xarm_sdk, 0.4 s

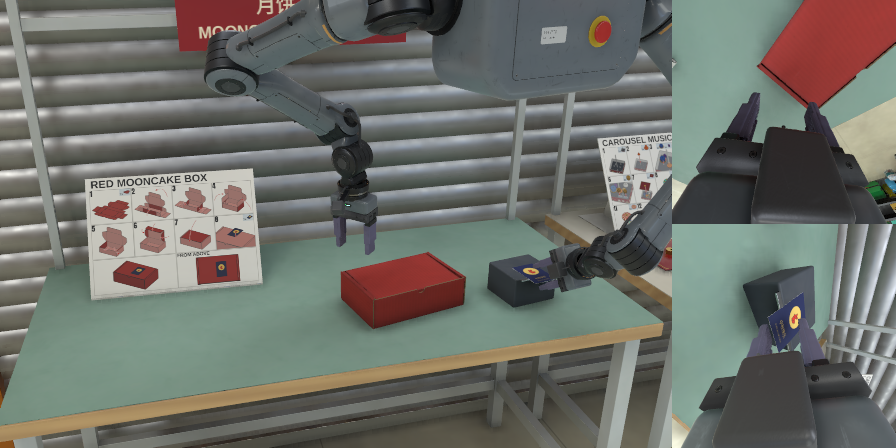R 153 -252 86, 82 -7 -57, 57 -5 82, 40. L 349 139 173, 7 -7 -100, -87 -49 -2, 65. Base. Camera -854 798 775, 83 -42 -37, -46 -89 -1
right.set_servo_cartesian([153.0, -252.2, 85.6, 124.9, 0.0, 85.3])
right.set_gripper_position(362)
left.set_servo_cartesian([348.6, 139.0, 173.0, -178.7, -5.4, -60.8])
left.set_gripper_position(592)
base.move(0.0, 0.0, 0.0)

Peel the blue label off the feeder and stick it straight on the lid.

right.set_servo_cartesian([154.7, -252.0, 83.7, 125.1, -0.1, 85.3])
left.set_servo_cartesian([348.1, 138.9, 172.8, -178.7, -5.5, -60.8])
base.move(-0.1, 0.0, 0.0)
